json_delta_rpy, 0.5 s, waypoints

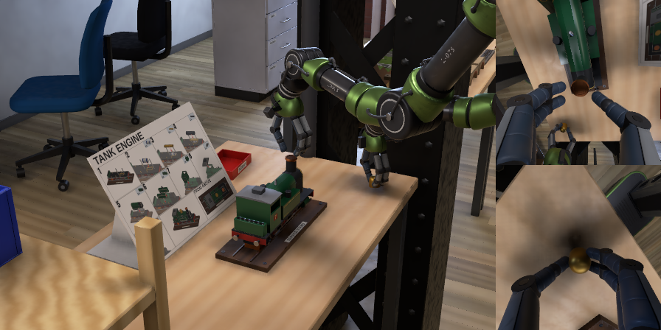R 466 -296 879, -11 8 -99, -78 61 14, 22, tips 0 -20 144, 12 19 146, -12 19 146. L 612 -51 1045, -13 4 -99, 94 -30 -14, 38, tips 0 29 146, 12 -27 146, -12 -27 146. Base. Camera -81 1423 1756, 44 -79 -42, -88 -48 -2

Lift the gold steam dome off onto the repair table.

{"right": {"position": {"x": -0.6, "y": 0.5, "z": -8.0}, "rotation": {"roll": -0.2, "pitch": -0.2, "yaw": 0.0}, "grip": 0.06, "thumb": {"thumb_x": 0.0, "thumb_y": 14.2, "thumb_z": -5.3}, "index": {"index_x": 0.0, "index_y": -11.2, "index_z": -3.7}, "middle": {"middle_x": 0.0, "middle_y": -11.2, "middle_z": -3.7}}, "left": {"position": {"x": -0.1, "y": 0.4, "z": 0.2}, "thumb": {"thumb_x": 0.0, "thumb_y": 0.1, "thumb_z": -0.6}, "index": {"index_x": 0.0, "index_y": -0.3, "index_z": 0.1}, "middle": {"middle_x": 0.0, "middle_y": -0.4, "middle_z": 0.1}}}
